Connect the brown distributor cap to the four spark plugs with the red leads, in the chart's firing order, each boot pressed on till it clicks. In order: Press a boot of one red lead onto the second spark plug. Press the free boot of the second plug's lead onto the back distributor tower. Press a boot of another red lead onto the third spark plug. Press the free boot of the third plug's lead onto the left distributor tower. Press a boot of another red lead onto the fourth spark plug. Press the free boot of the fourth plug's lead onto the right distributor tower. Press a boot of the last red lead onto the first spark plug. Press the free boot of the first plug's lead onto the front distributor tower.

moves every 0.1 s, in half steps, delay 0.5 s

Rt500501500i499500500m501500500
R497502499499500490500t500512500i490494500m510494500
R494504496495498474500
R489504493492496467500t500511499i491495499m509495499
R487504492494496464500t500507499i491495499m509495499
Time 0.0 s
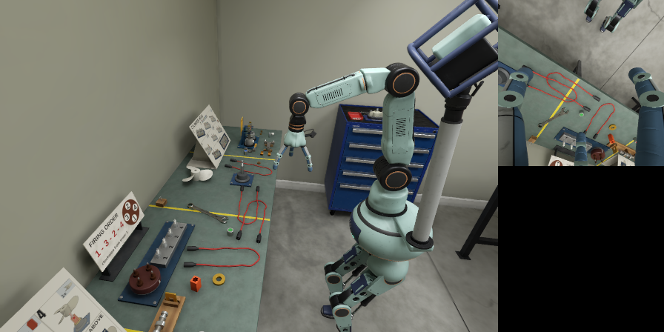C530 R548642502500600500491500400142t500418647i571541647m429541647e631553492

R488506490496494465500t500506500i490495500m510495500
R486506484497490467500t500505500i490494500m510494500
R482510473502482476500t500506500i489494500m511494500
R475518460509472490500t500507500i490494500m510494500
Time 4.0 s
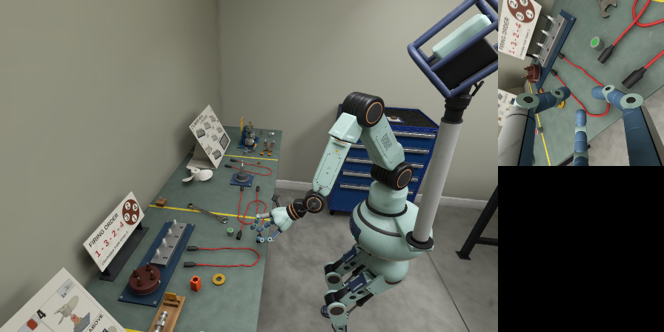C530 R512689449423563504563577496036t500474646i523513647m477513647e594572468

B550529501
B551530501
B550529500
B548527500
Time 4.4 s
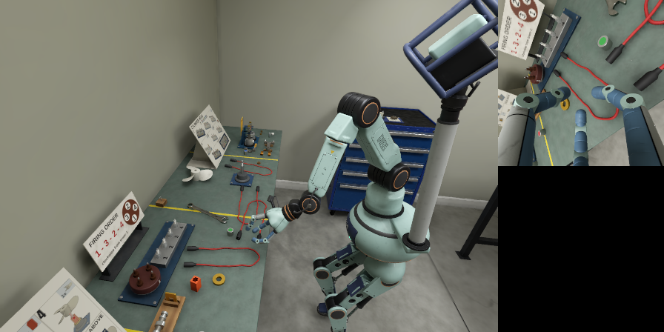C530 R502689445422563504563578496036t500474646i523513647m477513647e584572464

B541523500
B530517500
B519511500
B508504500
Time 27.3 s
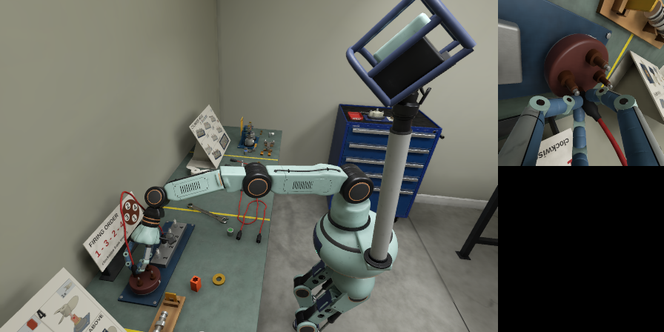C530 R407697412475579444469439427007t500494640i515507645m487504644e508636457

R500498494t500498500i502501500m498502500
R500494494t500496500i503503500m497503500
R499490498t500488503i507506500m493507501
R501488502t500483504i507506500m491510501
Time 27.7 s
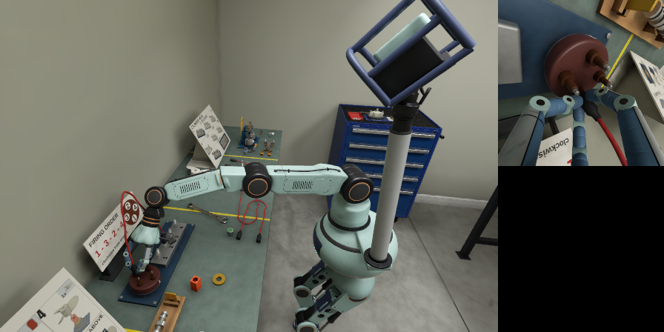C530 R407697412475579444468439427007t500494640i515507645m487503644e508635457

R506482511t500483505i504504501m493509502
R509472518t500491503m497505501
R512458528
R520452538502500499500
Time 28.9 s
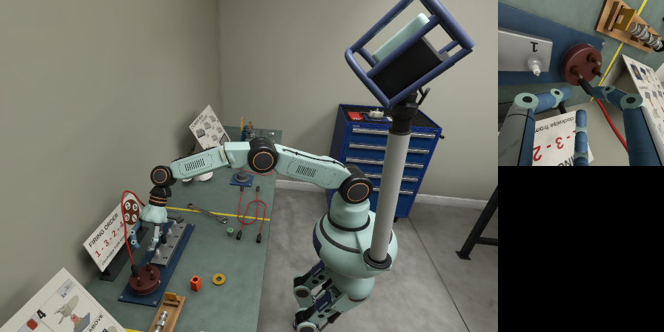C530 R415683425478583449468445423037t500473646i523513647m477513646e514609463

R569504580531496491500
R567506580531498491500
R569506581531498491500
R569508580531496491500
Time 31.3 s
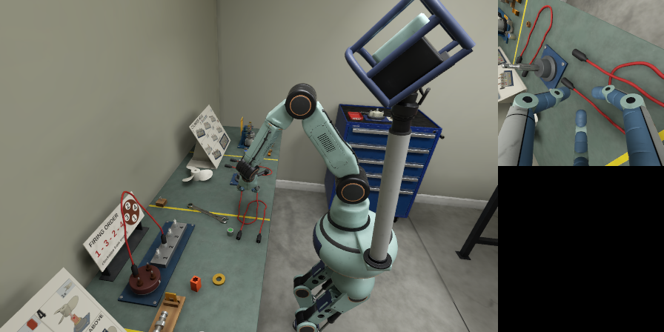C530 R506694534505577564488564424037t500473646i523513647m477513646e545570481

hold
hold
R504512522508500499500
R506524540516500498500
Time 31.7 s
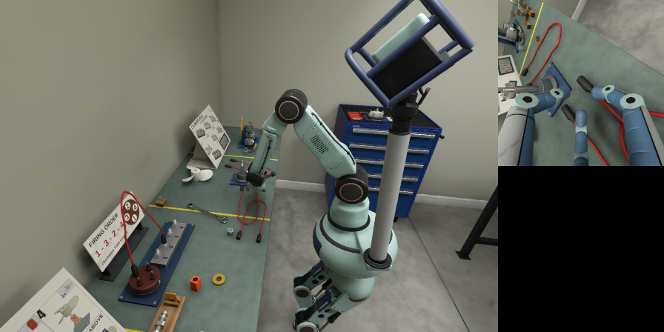C530 R516703546506568573494573432037t500473646i523513647m477513646e538578489

R505534532
R502534516
R500522506
hold
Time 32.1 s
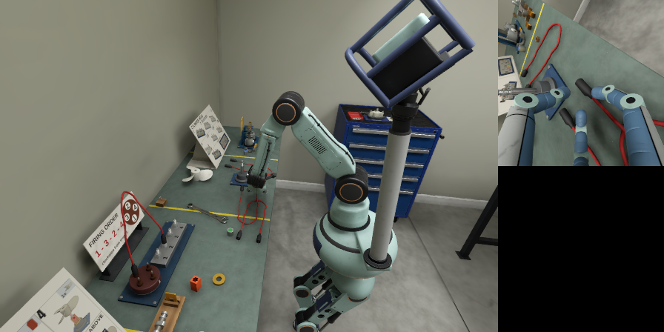C530 R516704547506567574494574433037t500473646i523513647m477513646e537579489

Rm500502501
Ri501503500
R500504500t500505501i495500501m504500501
R500508500t500511501i490496501m510496501
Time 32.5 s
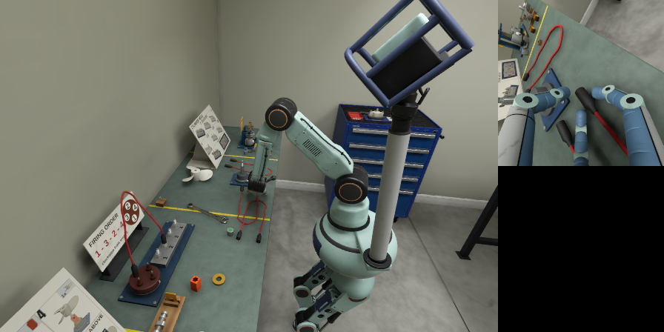C530 R517710554507562578495578438037t500473646i523513647m477513646e531587494

R500510500t500511500m511496500
R501510502t500503499i496501499m504501499
R501508502t500506497i491498496m509498496
R501508502t500510495i486496493m514496493
R500508500t500513494i483495492m517495492
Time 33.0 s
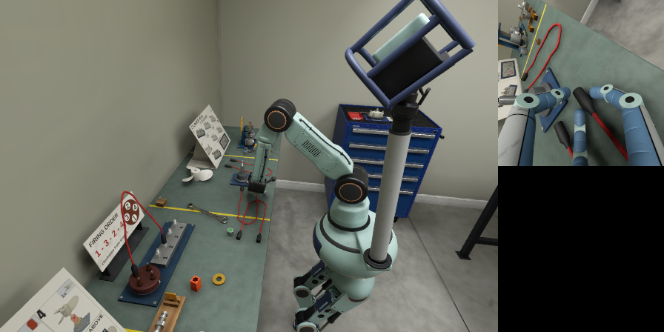C530 R517711554506562578495579438031t500476647i521509646m478510646e531587494

hold
hold
R501486497t500513494i482495491m518495491
R500462494497500497500t500515493i480494489m520494489
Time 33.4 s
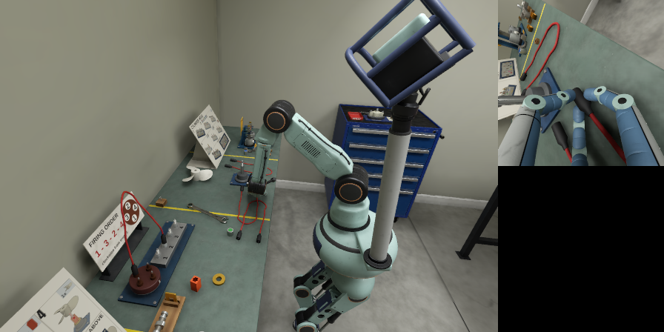C530 R517712554506562578495579438016t500483646i515504645m484505645e530588495

R502440487493502492500i479492488m521491488
R503428480486506486500t500511494
R501428474483506483500i479492487
R500430470481506483500
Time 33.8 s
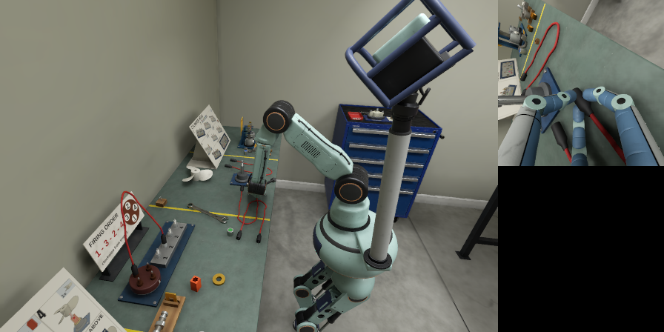C530 R517712554507562579495579439014t500484645i514504645m485505645e530589495

R501430468479506482500
R502428463476506481500
R502424459474506480500
R503422454471506478500
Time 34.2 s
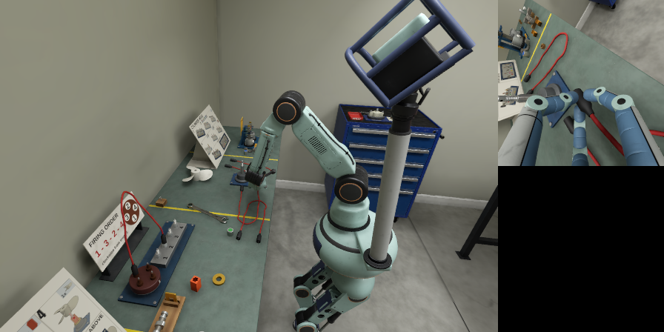C530 R517699550513566574499575433013t500487644i514505646m485506645e538578490

R503420450469504477500m522491487
R503420448469504477500
R503422450467504478500
R503422448467502478500
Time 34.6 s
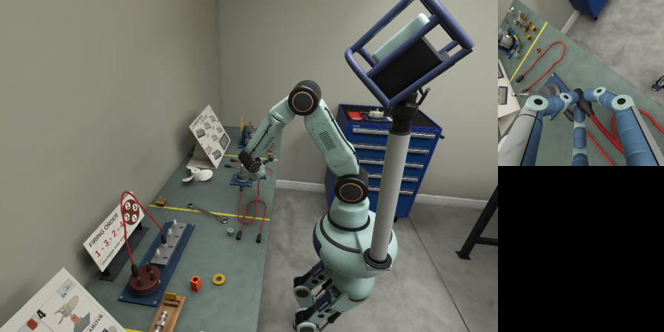C530 R518684542525575562505562422013t500487644i514505645m485506645e549568485

R501424449467502480500
R498426446465502480500t500509495i478492487m523491486
R489426438464500483500
R480430431464498487500
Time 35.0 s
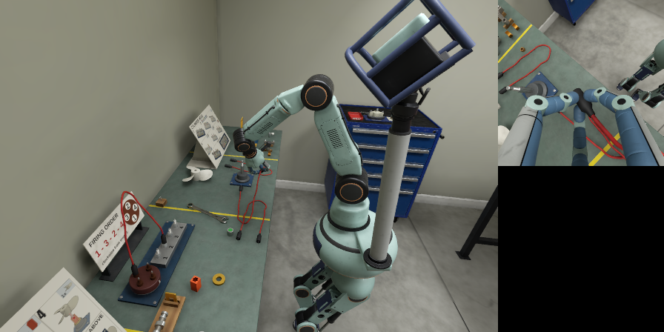C530 R519666531539582543511542410012t500488644i514506645m485506646e558562480

R462440424467498497500t500509496m524492486
R446454421473502508500
R433474424482506515500
R422492430490512520500
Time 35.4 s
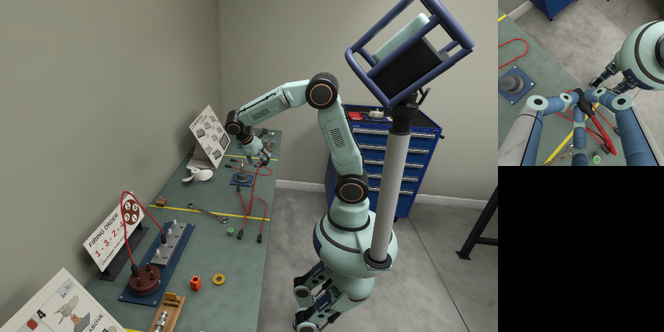C530 R519650518551584522515516402012t500488644i513505645m485506646e562560479

R414512437496516525500
R410526445499520526500i478493487m525493485
R410538451500522523500
R409546458499524522500
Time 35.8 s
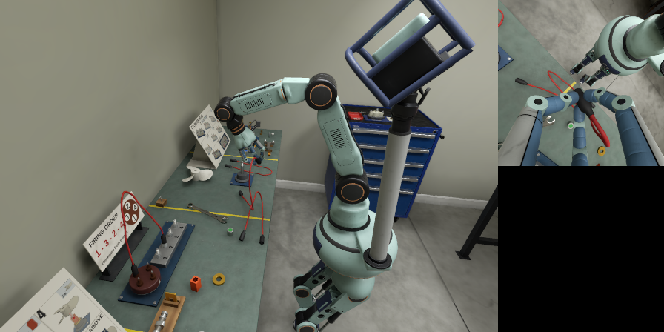C530 R509638501549587504516495401013t500487644i513505645m485505646e560560477

R408552463497524520500m524493486
R410554468495524521500
R413556471489526523500
R416556473485526522500m525493486
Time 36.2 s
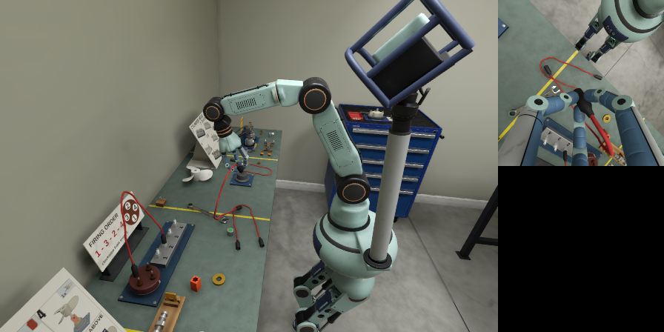C530 R490642487533594497506494400013t500488645i513506645m485506646e555563476

R421556475480526522500
R421556475478526521500
R422556477478526521500t500508496
R424556478477526519500
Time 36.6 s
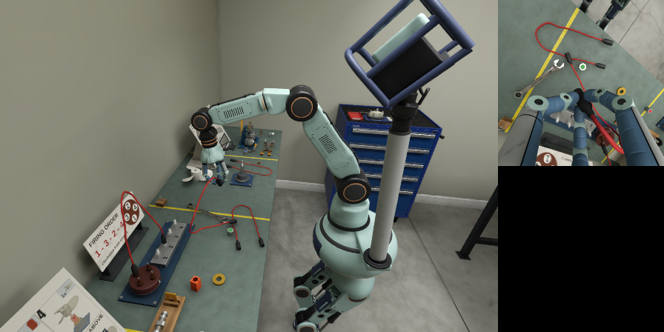C530 R470653479518598489489491401013t500488644i513506645m485506646e545570475

R424558476477528519500i478494487
R426558478477528519500
R428560477476528517500m525493485
R432564477476528515500
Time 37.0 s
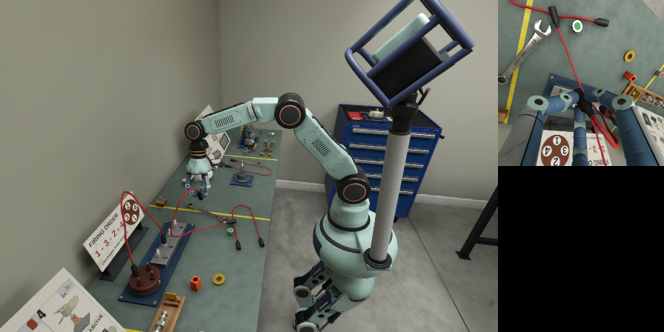C530 R453664473500596473474474407012t500488644i514506645m485506646e536577477

R445564482479524514500
R460554489484520510500
R479532495489512506500
R493512498m525494485
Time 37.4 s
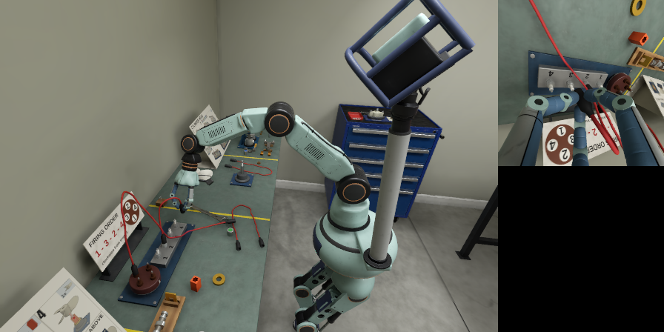C530 R436676467481589459461455420013t500488644i514506645m485506646e528586480

Rt499507496
Ri477494487
Rt499507497
hold
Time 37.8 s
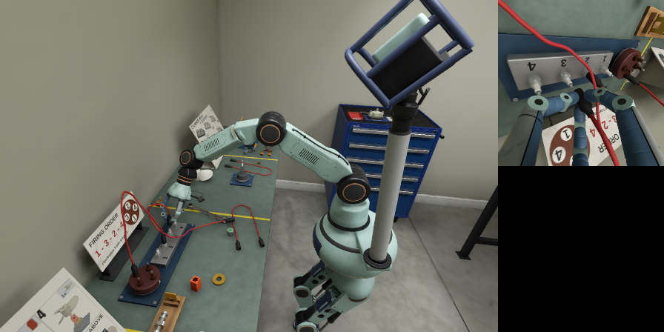C530 R425688463467581452454441434012t500488644i514506645m485506646e522595481

R499504498505500496500
R497510497514500486500
R497514497518500485500
R498514501m525493485
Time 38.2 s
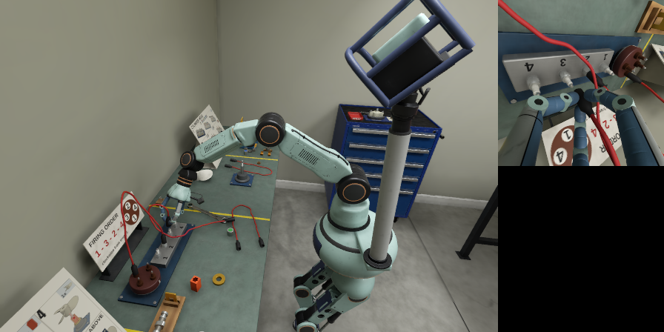C530 R424688463466580451454440434012t500488644i514506645m486507645e521596481

R498514501
R500518500i476495487
R500520500t500506497
R500524500
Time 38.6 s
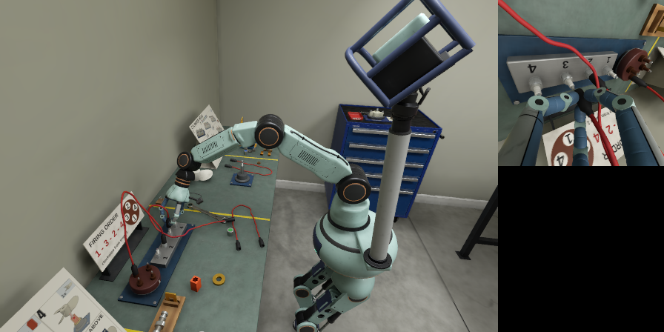C530 R424690463471585456450448431012t500488645i514506645m486507645e520597480

R500526500
R499528498
R496532495
R496538495
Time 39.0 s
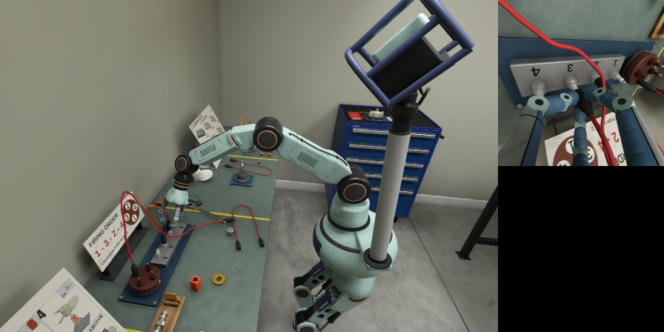C530 R424693463472587459449450429012t500488645i514506645m486507645e519600479

R496534495t500510494i480490487m520489488
Rm519488489
hold
R495522493501500497500t500506498i479489488
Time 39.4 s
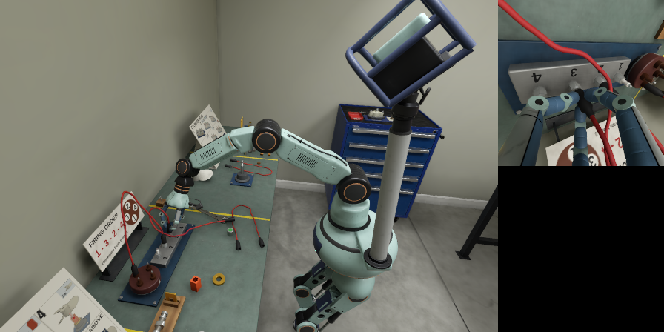C530 R424698463472587459450450430012t500488644i514506645m486507645e518602479

hold
hold
R495514493t500503499i489494495m510493495
R498504494t500500499i499500500m501500500
R499500496t500498500i502501500m499501500
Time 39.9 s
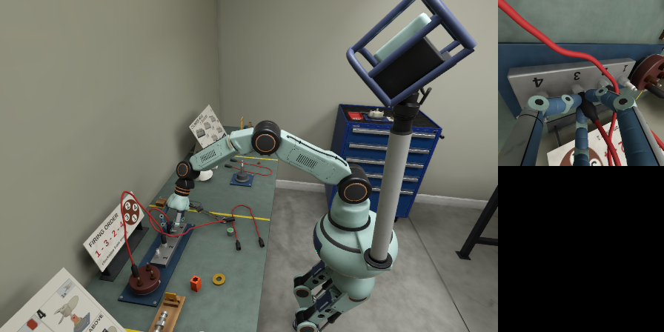C530 R424700463471586459450450430011t500492641i514507645m486509645e517603479

R499496498t500496500i503502500m497502500
R500492500t500490502i507505500m494504500
R501490502t500485504i507506500m492504500
R505480509t500487505i505504501m495503501
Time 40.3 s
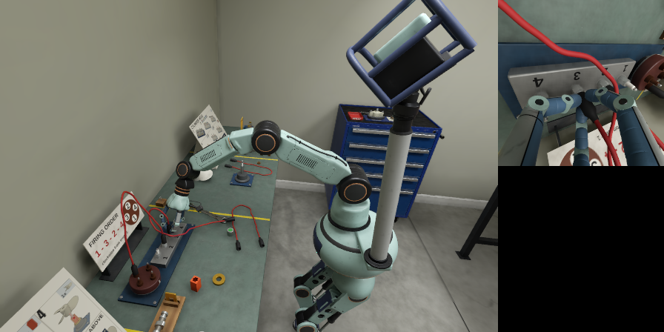C530 R424700463472587459449450430011t500492641i515507646m486509645e517603479

R510470516m497501501
R514456521
R520446525501500497500
R531446527505504490500
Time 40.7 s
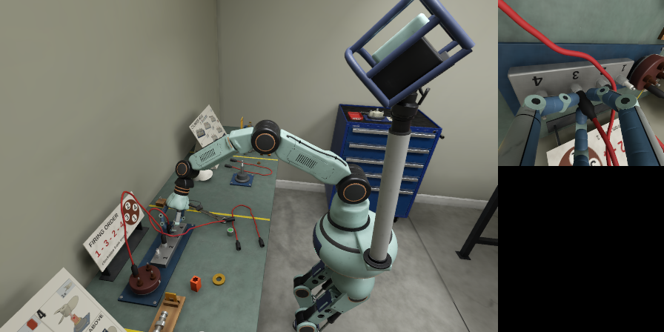C530 R424699463472587459449451429019t500487642i518509646m482511646e517602479

R539452526512506481500
R542470523517508475500
R543486519519510470500i500501500
R542498517520512467500t500499500
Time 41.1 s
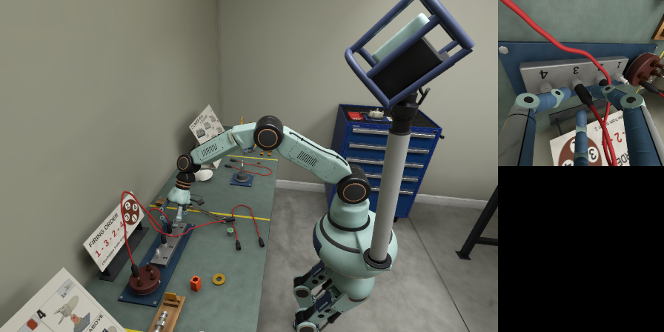C530 R426692466472587459449451429036t500474646i523513647m477514646e520598480

R540502517523512469500
R542506517523510469500
R542508517523510470500
R542510517523512470500
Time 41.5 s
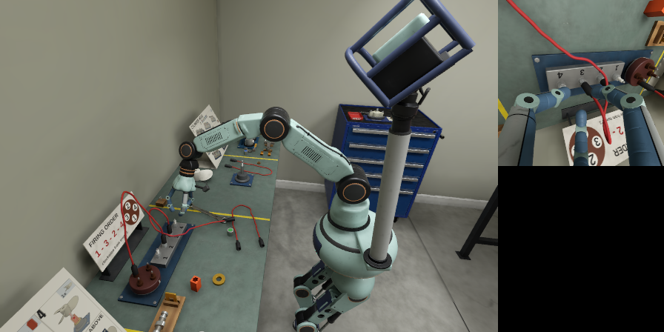C530 R434682472481593467441463428036t500474647i523513647m477514647e525590480

R541512515522512471500
R539514514522512471500
R540514516523512470500
R540518516523512470500
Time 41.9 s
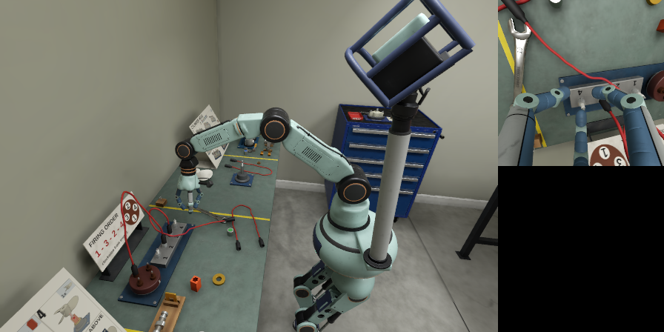C530 R444682476502599483429489430037t500473647i523514647m477514647e524591477

R540520516523512470500
R537522514523512470500
R537524514523510470500
R535528515524510472500
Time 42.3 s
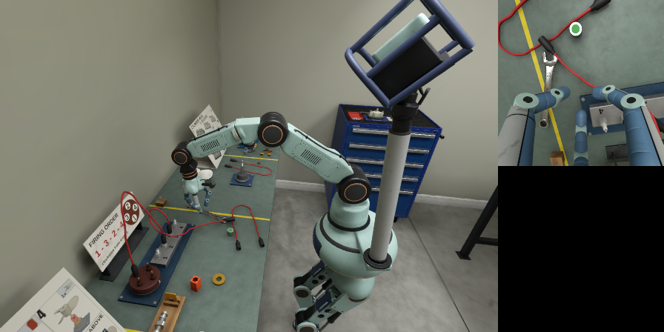C530 R454685480522597499424517437037t500473647i523514647m477514647e522594475

R533530514524512472500
R529536511524512472500
R527540510525512474500
R524546508520510478500
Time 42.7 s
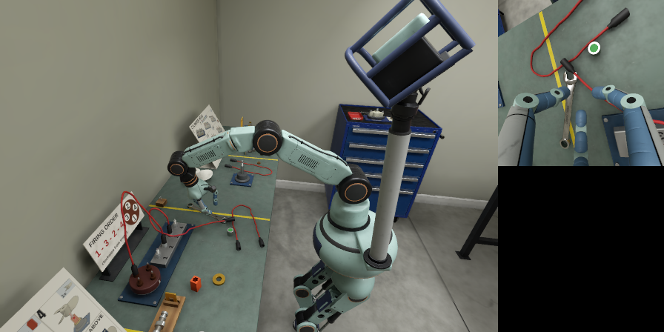C530 R463689484543589512425543450037t500473647i523514647m477514647e517602473

R519546506514506485500
R510528505508502493500
hold
R500500500
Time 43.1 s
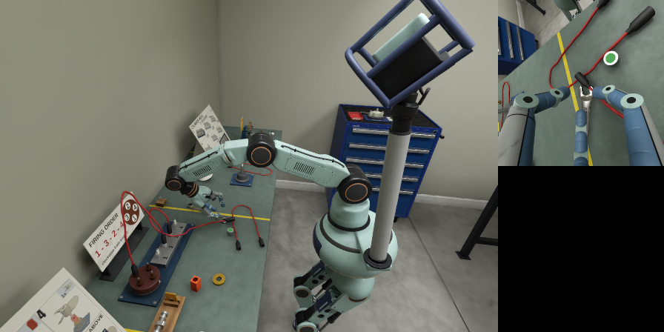C530 R471695488562575523433566466037t500473647i523514647m477514647e512614472

hold
R504502501
R526512508501500496500
R543522514502500493500
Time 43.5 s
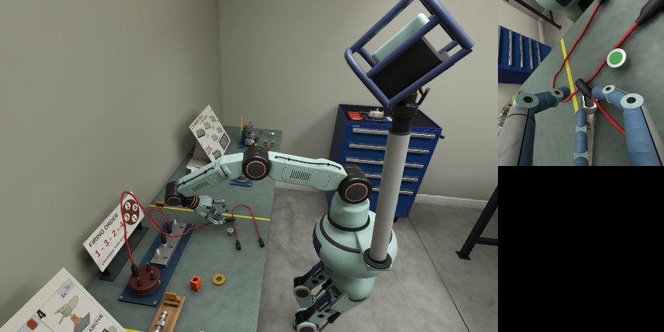C530 R475703489572564527440577478037t500473647i523514647m477514647e509625471

R534532513
R517534507
R505522502
hold
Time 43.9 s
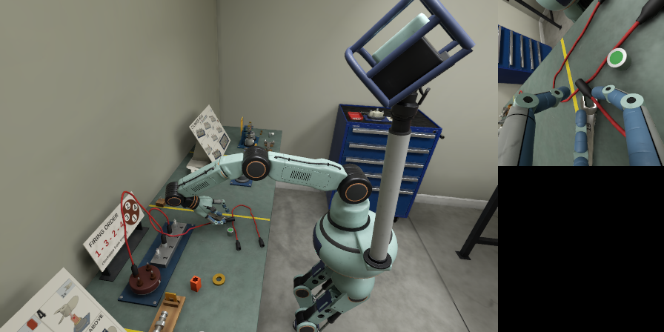C530 R475703489572564527440577478037t500473647i523514647m477514647e509625471

hold
R502504499m499506502
Rt500506500i495497500m504502502
R500506500t500512500i489494500m510499501
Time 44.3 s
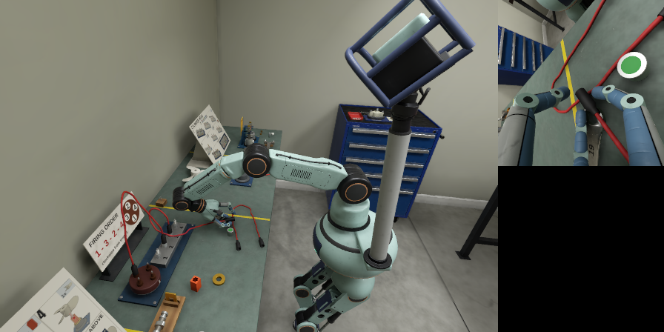C530 R482709492574561528443579478036t500473647i523514647m477511646e509623472

Rt500512500i489494500m510498501
R502506499t500502499i496497498m504502499
Rt500504497i492495495m508499496
R499504498t500508495i487492492m514497493
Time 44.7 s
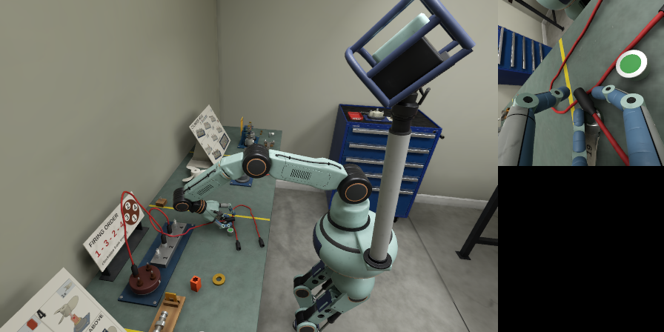C530 R482710492574561528442579479035t500473647i523514647m478509645e509623472

Rt500511495i484491491m516495492
hold
Ri484493492
hold
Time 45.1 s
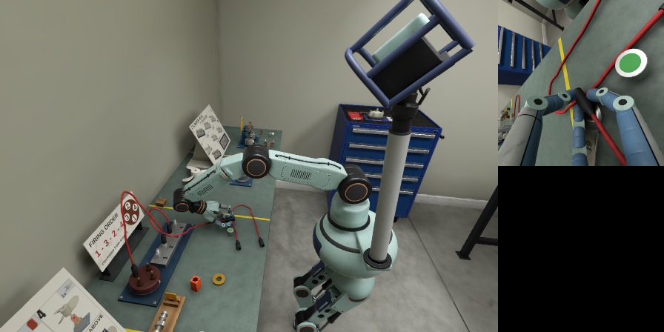C530 R482710492574561528442579479017t500484647i516509648m484504646e509624472

Rm515497493
R500498500t500510495i482492490m517495491
R497482497t500512494i480491488m519494490
R492464488m520494489
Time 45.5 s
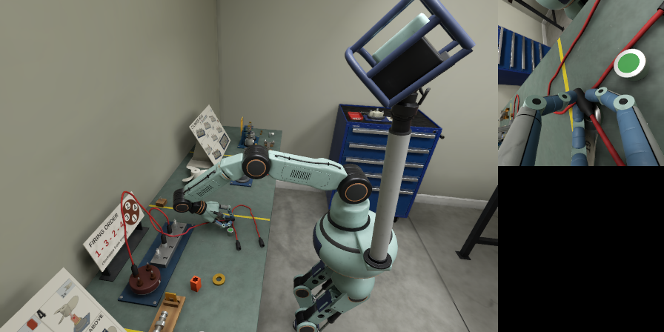C530 R482711492574561528443579478014t500485645i515507645m486503644e509624472

R481452471500502513500i479490487
R469448456502504525500
R461452444503506531500
R453458434501508533500
